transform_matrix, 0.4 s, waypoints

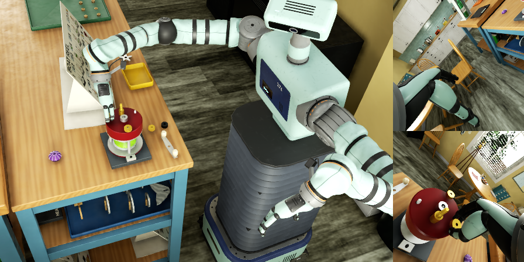R 629 -144 155, -1 -1 -100, 18 98 -1, 16, tips 13 26 103, 20 54 104, 5 55 104. L 356 449 248, 0 0 -100, -100 0 0, 81, tips 13 10 103, 18 -89 104, 3 -90 105. Base. Camera 841 877 1188, -32 -61 -73, -92 39 8
right matrix: -0.983 0.182 -0.009 0.629 0.182 0.983 -0.005 -0.144 0.008 -0.007 -1.000 0.155; gripper: 0.016; thumb: 0.013 0.026 0.103; index: 0.020 0.054 0.104; middle: 0.005 0.055 0.104
left matrix: 0.001 -1.000 -0.002 0.356 -1.000 -0.001 -0.003 0.449 0.003 0.002 -1.000 0.248; gripper: 0.081; thumb: 0.013 0.010 0.103; index: 0.018 -0.089 0.104; middle: 0.003 -0.090 0.105
base: 0.000 0.000 0.000

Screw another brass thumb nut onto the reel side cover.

right matrix: -0.438 0.899 -0.006 0.627 0.899 0.438 -0.001 -0.143 0.002 -0.005 -1.000 0.155; gripper: 0.001; thumb: 0.015 0.049 0.094; index: 0.018 0.045 0.101; middle: 0.004 0.044 0.100
left matrix: 0.001 -1.000 -0.002 0.356 -1.000 -0.001 -0.002 0.449 0.002 0.002 -1.000 0.248
base: 0.000 0.000 0.001
